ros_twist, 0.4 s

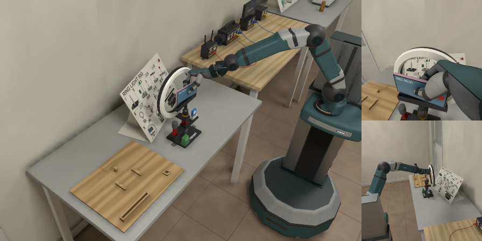R 527 -547 275, 71 -10 -70, -7 -100 7, 3, tips 17 35 124, 20 53 126, 5 53 125. Base. Camera 1562 126 1148, -63 -43 -65, -58 81 3

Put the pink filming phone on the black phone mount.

twist: {linear: {x: -0.002, y: 0.003, z: -0.001}, angular: {x: -0.10, y: 0.00, z: 0.04}}
gripper: {position: 0.000}
thumb: {thumb_x: -0.003, thumb_y: 0.000, thumb_z: 0.000}
index: {index_x: 0.000, index_y: 0.000, index_z: 0.000}
middle: {middle_x: 0.000, middle_y: 0.000, middle_z: 0.000}
cmd_vel: {linear: {x: 0.000, y: 0.000}, angular: {z: 0.000}}
